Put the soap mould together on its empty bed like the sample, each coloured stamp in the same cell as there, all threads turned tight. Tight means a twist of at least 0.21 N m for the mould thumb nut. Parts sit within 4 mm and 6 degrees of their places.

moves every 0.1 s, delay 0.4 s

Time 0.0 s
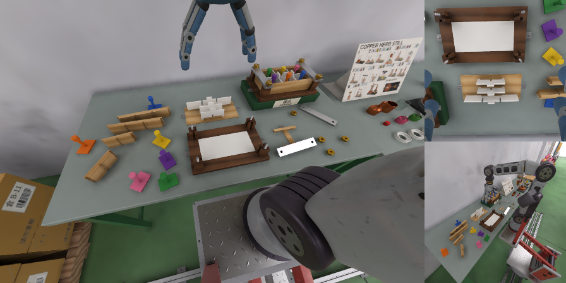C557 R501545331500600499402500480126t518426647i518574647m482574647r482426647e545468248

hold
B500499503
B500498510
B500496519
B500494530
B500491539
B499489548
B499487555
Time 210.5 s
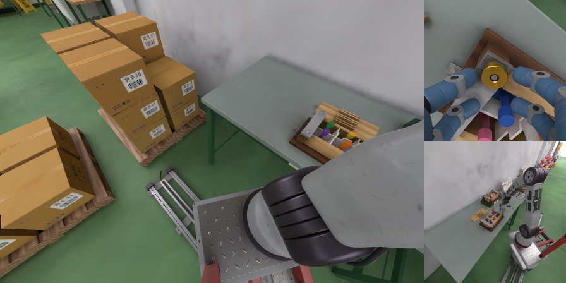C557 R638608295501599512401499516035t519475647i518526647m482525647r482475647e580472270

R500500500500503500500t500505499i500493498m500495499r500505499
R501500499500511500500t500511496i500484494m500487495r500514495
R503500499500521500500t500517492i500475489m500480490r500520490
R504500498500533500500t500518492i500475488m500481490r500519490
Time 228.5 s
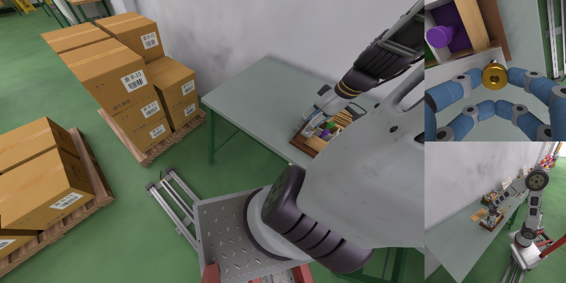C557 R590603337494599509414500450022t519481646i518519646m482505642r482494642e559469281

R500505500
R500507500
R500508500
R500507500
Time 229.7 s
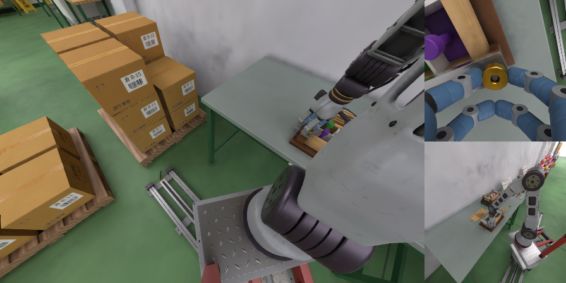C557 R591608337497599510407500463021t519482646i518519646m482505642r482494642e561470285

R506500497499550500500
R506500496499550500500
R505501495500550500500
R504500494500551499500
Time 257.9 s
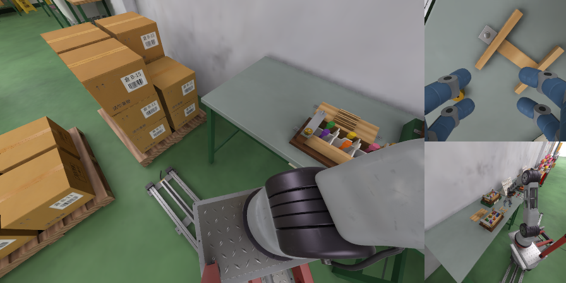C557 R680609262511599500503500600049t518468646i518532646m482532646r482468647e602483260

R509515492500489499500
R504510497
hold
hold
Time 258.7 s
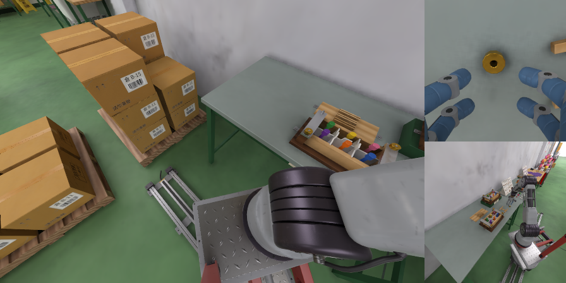C557 R697621246509599507444499583049t518468646i518532646m482532646r482468647e619498250

R499515499499500500500t500511500i500489500m500489500r500512500
R498510499t500511500i500489500m500489500r500511500
Rt500502499i500497499m500496499r500504499
Rt500506497i500489496m500490496r500510496
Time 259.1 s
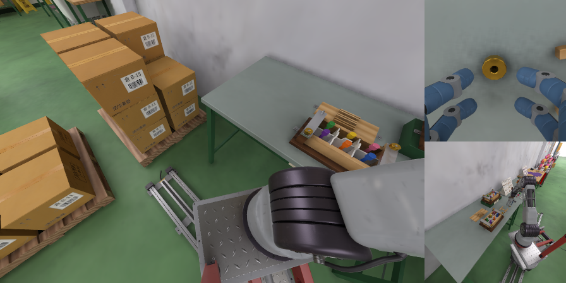C557 R697626246509599507444499583041t518472646i518529646m482528646r482472647e620499250

Rt500512494i500480492m500483492r500517492
Rt500516494i500477491m500480491r500520491
Rm500486494
R500498500t500517494i500477491m500490496r500510496
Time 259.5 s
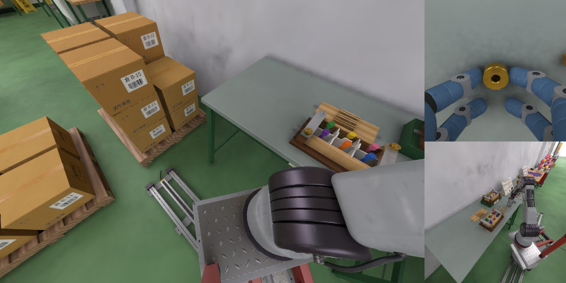C557 R696629246509599507444500583025t518480646i518521646m482517645r482484646e622501249

R499494501500499500500t500512497i500484495m500497500r500503500
R497488504500498500500t500507498i500490498m500503502r500497502
R492480512500496500500
R486474521500492500500i500489497
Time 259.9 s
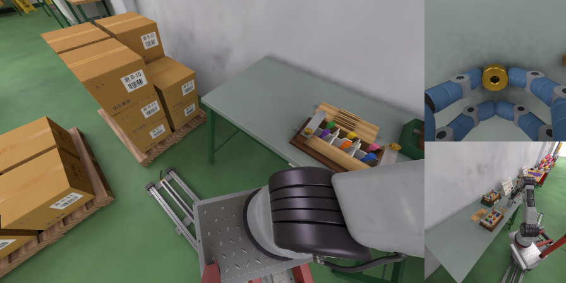C557 R696629246509599507444500583022t518481645i518519645m482506641r482495641e622501249

R478472532500488500500
R473475541500485501500
R470478545500484501500
R469482546500483500500t500508498i500487496m500499500r500501500
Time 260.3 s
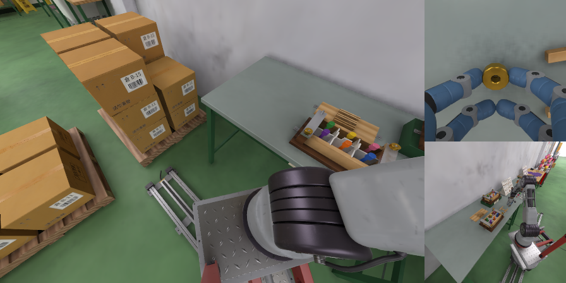C557 R694622249509599507440500580023t518481646i518520646m482508643r482492643e619498251

R468484546500482500500
R468487547500482501500t500507498i500488496m500500501r500501500
R468488547500483501500i500489496m500501500r500499500
R468489548500483501500
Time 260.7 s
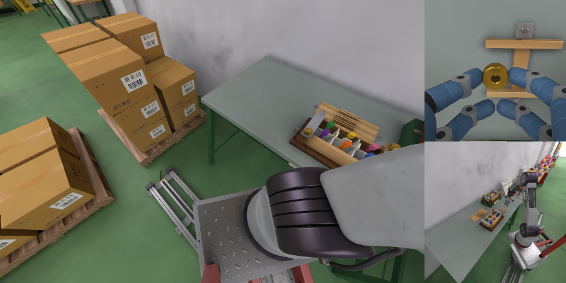C557 R681612267507599508423500564023t518481646i518520646m482509643r482492643e608487259

R468490548500482501500t500509497i500487496m500498499r500502499
R468492548501482500500i500488496m500499500r500501500
R468492547501482500500t500510496i500485495m500496499r500504499
R467493547500482501500t500512496i500483494m500495498r500505498
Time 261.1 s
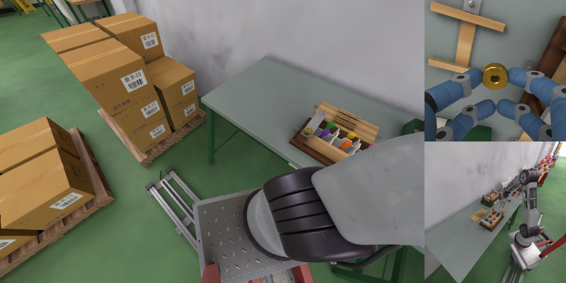C557 R666606290504599509408500539023t518481647i518520646m482509643r482492643e594479270

R468494548500482501500t500514494i500481492m500493496r500507496
R467495548501482501500t500508497i500488496m500501500r500499500
R467495548501482500500t500510496i500486495m500499499r500501499
R468496549500482500500t500511496i500483494m500496499r500504499
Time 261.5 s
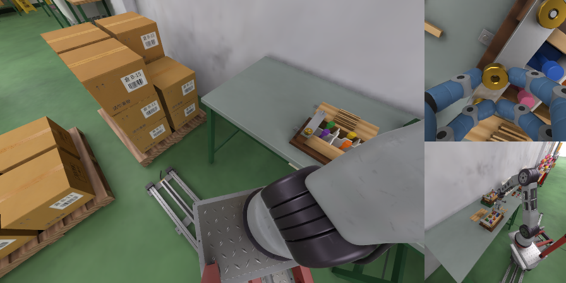C557 R653602308502599510401500516023t518481646i518520646m482507643r482493643e588476275

R468498549500483501500t500510496i500486495m500498499r500502499
R467499548501483501500t500512496i500483494m500496498r500504498
R467500548501482500500t500513495i500481493m500494497r500506497
R469501547500482500500t500515494i500478491m500491496r500509496
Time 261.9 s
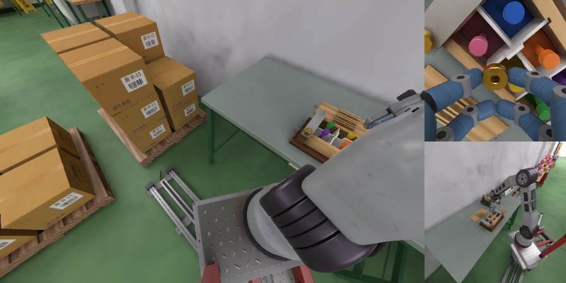C557 R639600329499599510401500488023t518481646i518520646m482507642r482493642e581475283

R472504541500485501500t500517493i500476490m500489495r500510495
R477506534501488501500m500490495
R485507523501491500500
R492508513500495500500t500514494i500480492m500494497r500507497
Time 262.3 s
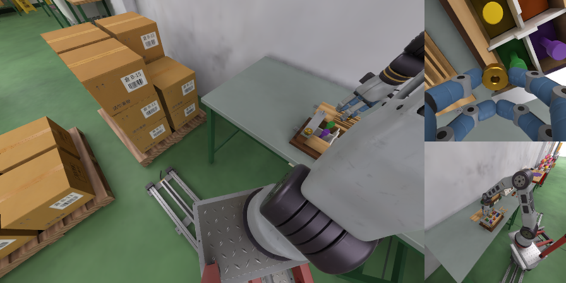C557 R624600350496600509407500462023t518481646i518520646m482507642r482494642e577476291

Rt500508497i500487496m500501500r500499500
R499502501t500507498i500490497m500503502r500497502
R500500499501500500500m500502501r500497501
R500500500
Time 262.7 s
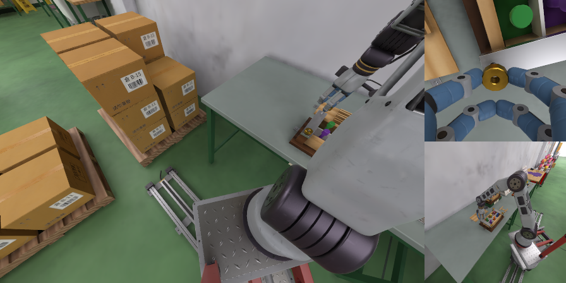C557 R616603363494600508415499447022t518482646i518519646m482506642r482495642e575479301

hold
R500500500
hold
R501501500499500500500
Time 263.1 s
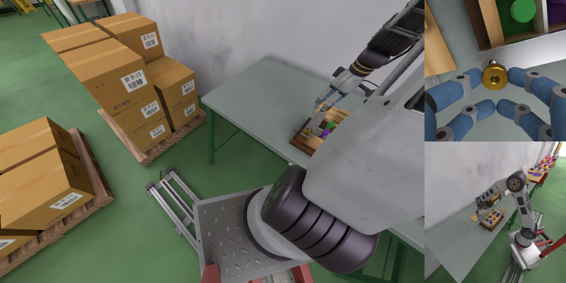C557 R615604363494599509415499447023t518481647i518520646m482508643r482492643e575479301

hold
R501502500
R501502500
R501504500
R500505500
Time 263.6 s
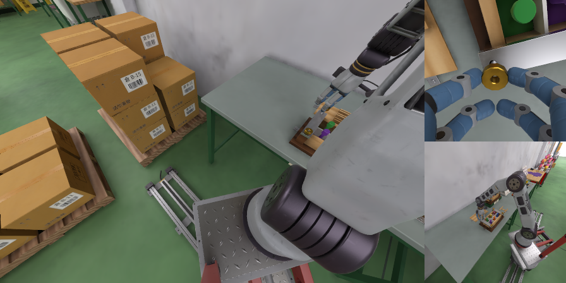C557 R615604364494600508415499447023t518481647i518520646m482509643r482491643e576479301

R500506500
R500507500
R500507500
R500505500500501500500
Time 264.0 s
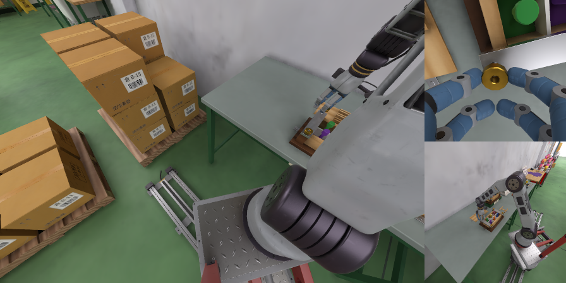C557 R616606363494600508415499447023t518481647i518520646m482509643r482491643e576480302

R500502500500504500500
R502500501500514500500
R503500502500526500500
R505500501500539500500
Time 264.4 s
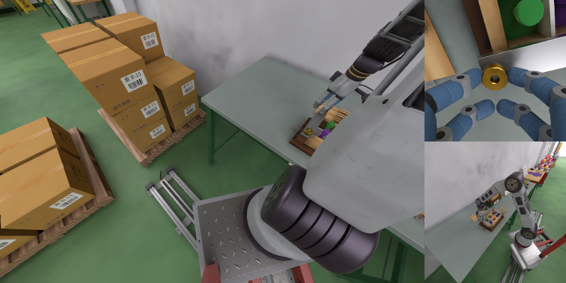C557 R616608363494600508415499447023t518481647i518520646m482509643r482491643e577481303

R507501501500549500500
R507500500500553500500
R507500499500553500500t500509497i500486495m500498499r500503499
R506500497500552500500t500511496i500483494m500495498r500506498
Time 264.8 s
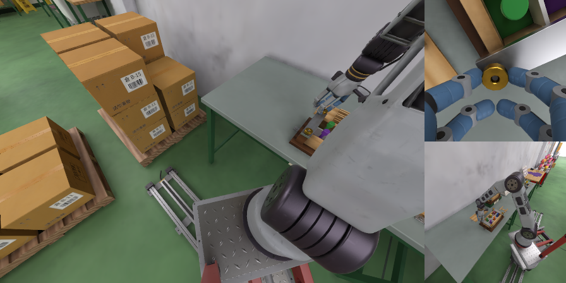C557 R617608364496600509404499473023t518481647i518520646m482509643r482491643e577481303

R505500496500552500500t500513495i500481493m500493497r500508497
R504500495500553500500t500514494i500478491m500491496r500509496
R503500494499554500500t500516493i500476490m500489495r500511495
R502500493499555500500i500477490
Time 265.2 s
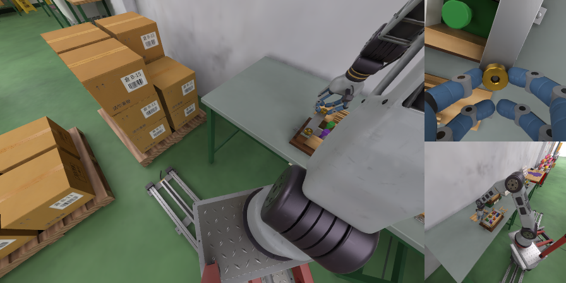C557 R620608364504600508413499549022t518482646i518520646m482508643r482492643e576481303

R501500493500556500500t500518492i500474489m500488494r500512494
R499500493500557500500
R498500493500558500500
R496500494500558500500
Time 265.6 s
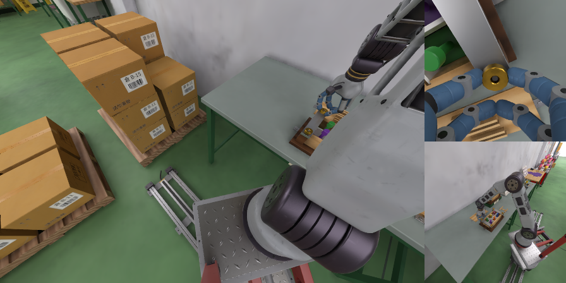C557 R622608361509600502473501596021t518482646i518519646m482506642r482495642e576481304

R495500495500557500500
R494500496499557500500
R493500497499558500500
R493500499500558500500
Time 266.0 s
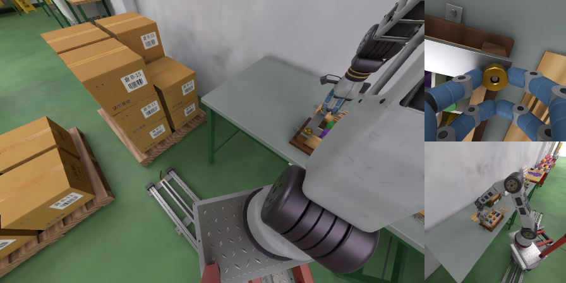C557 R621608357507600493564501577021t518482646i518519646m482506642r482495642e576481305

R493500500500557499500
R493500502500557500500
R493500504500557500500
R494500505500557500500
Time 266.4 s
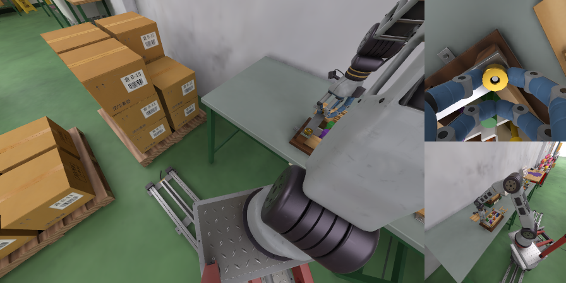C557 R618608356501599489599501512021t518482646i518519646m482506642r482495642e577482306

R496500506500557500500
R497500507500557500500
R498500507500557500500
R500500507500557500500t501518493i499474489
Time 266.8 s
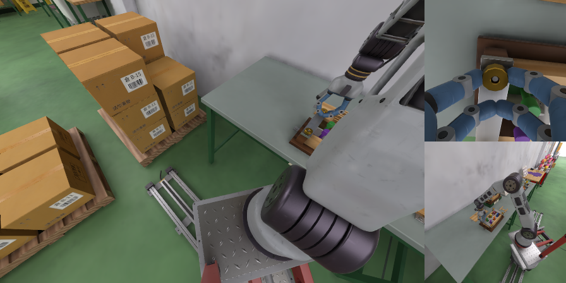C557 R615609357493599492574500433021t518482646i518519646m482506642r482495642e578482306

R502500507500558500500i499474489
R502500506500547500500i498475489
R501500503500524500500i498474489
Ri498474489
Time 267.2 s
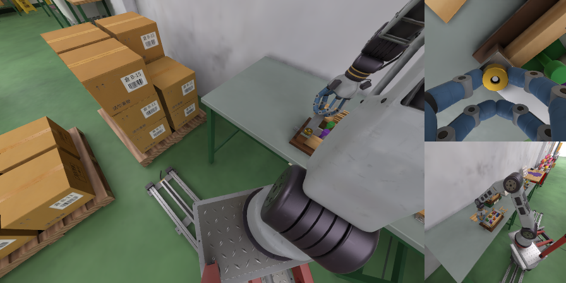C557 R614609360489599499497499400021t518482646i518519646m482506642r482495642e578482305

Ri498474489
R500500500i498474489
Rt500510496i499485495m500493497r500507497
Rt500501500i500498500m500499500r500501500
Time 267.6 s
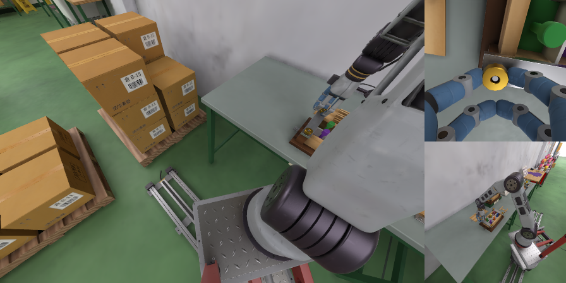C557 R614609362491599505446499416021t518482646i518519646m482506642r482495642e578482304

R500500500500499500500t500499500i500501500m500501500r500499500
R500500500500498500500
R500500499501495501500t500499499i500500499m500501499r500499499
R499500498501489501500i500500499m500501500r500499500
R499499497500477501500t500496500i500504500m500504500r500496500
R498499495500461501500t500493500i500507500m500512503r500487503
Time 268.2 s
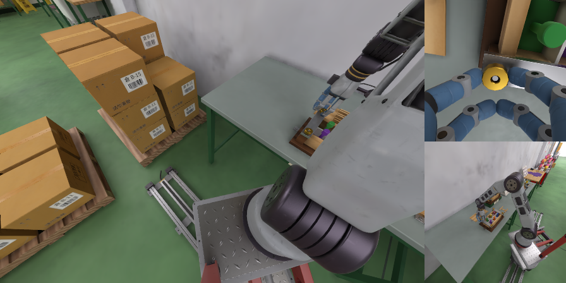C557 R614608362491599504448499415025t518480647i518521647m482508643r482493643e578482304

R499500494500450501500t500493500i500506500m500514503r500485503
R500500493500446500500t500497500i500503500m500513503r500487503
R501500493500446500500t500501500i500499500m500508502r500492502
R503500493500446500500r500495501
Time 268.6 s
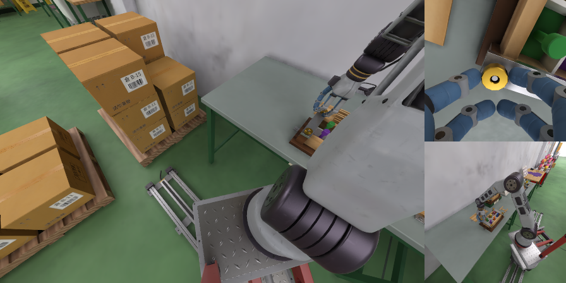C557 R614608361488599501481499402031t518477646i518524646m482511643r482489643e579482304

R505501494500446501500m500502501r500497501
R506500495500446501500
R506500497500446500500m500501500
R506500498500446500500
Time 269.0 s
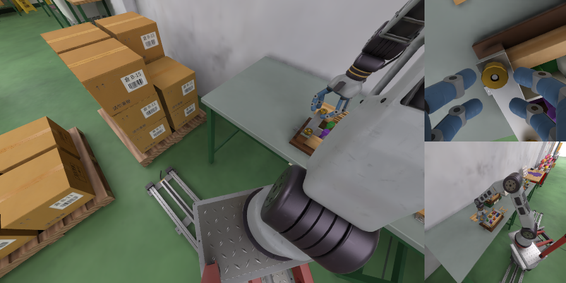C557 R614608358489599493549499413037t518474646i518526646m482524646r482477646e578483305

R507500499500445500500
R508500501501445500500
R507500502500446500500
R506500504500446500500
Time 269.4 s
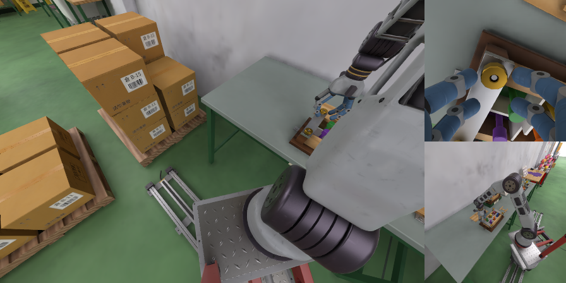C557 R617608356496599487597500476035t518475646i518525646m482525646r482475647e578483306

R505499505500446500500
R504499506500446500500
R503500506500446500500
R502501507500446500500
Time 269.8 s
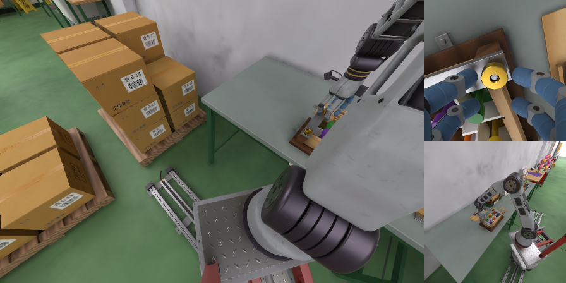C557 R620608356506599489583501555035t518475646i518525646m482525646r482475647e576482306

R501500507500446500500
R499500507500447500500
R497500506500448501500
R496500506500448501500
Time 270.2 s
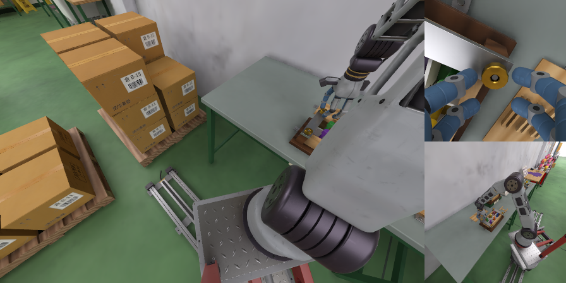C557 R622608360512599498507501600035t518475646i518525646m482525646r482475647e575481304

R496499505501448500500
R495500504501448500500
R494500503500448500500
R493500502500448500500
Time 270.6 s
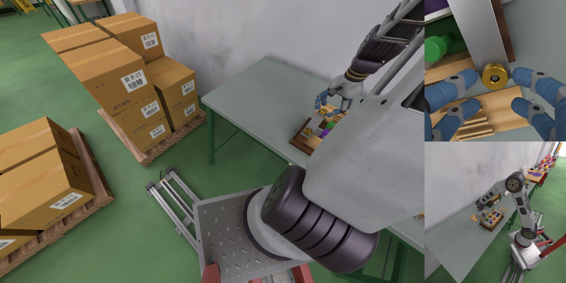C557 R621608362509599506442500581035t518475646i518525646m482525646r482475647e575480303

R493500500500452500500
R496500500500470500500
R499500500500489500500
R500500500500498500500
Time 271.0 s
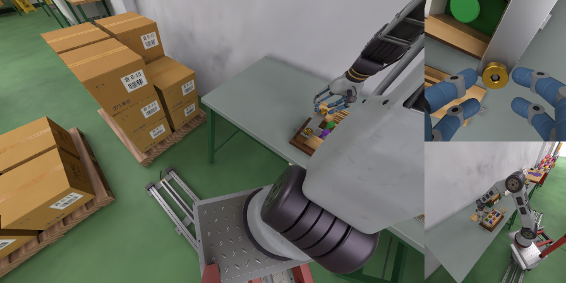C557 R618608364500599511400499508035t518475646i518525646m482525646r482475647e576480302

hold
Rt500501500i500499500m500499500r500502500
Rt500505500i500495500m500495500r500505500
R500500500500501500500t500508500i500492500m500492500r500509500
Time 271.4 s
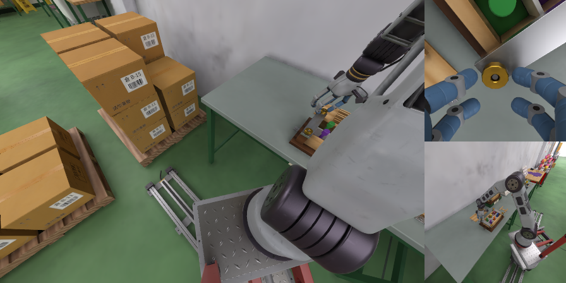C557 R617608364497599511402499481035t518475646i518525646m482525646r482475647e577481303

R500501500500502500500t500504500i500494500m500494500r500505500
Rt500504500i500495500m500495500r500505500
R500500500500501500500t500501500i500499500m500498500r500501500
R500500500500503500500t500507498i500490497m500492497r500509497
R502500500500511500500t500513495i500481493m500483493r500518493
R503500500500521500500t500518492i500475489m500478490r500523489
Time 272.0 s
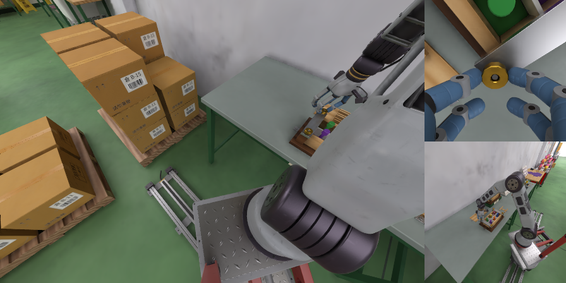C557 R617608364497599511402499482024t518480647i518520647m482519646r482481647e577481303

R505500499500534500500m500484492r500517492
R506500498500545500500t500518493i500475489m500488495r500512494
R506500497500550500500
R506500496500551500500
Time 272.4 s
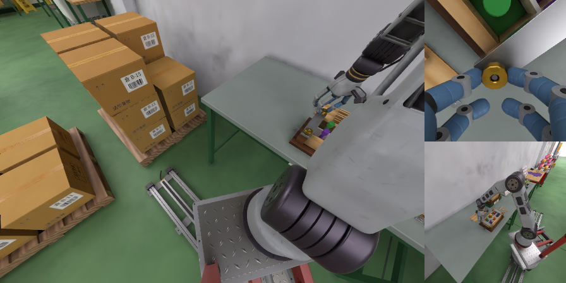C557 R617608364498599511401499490022t518481646i518519646m482512644r482489644e577481303

R505500495499551500500
R504500494499552500500
R503500494500552500500
R501500493500552499500
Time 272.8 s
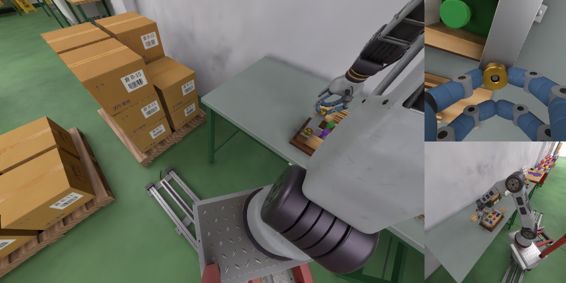C557 R620608364505599510413499549020t518482646i518518646m482506642r482495642e576480303

R500500493500553500500
R499500493500556500500
R497500493500558500500
R495500494500559500500
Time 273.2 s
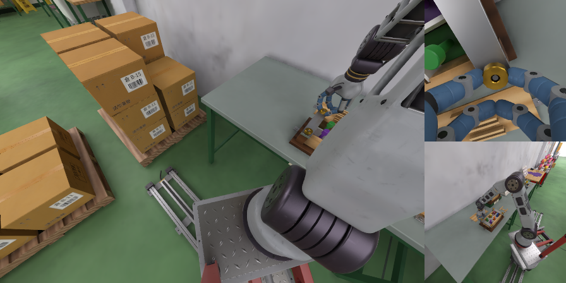C557 R622608361511599503472500596020t518482646i518518646m482506642r482495642e575480304

R494500495500559500500
R494500496499559500500
R493500498500559500500
R492500499500559500500
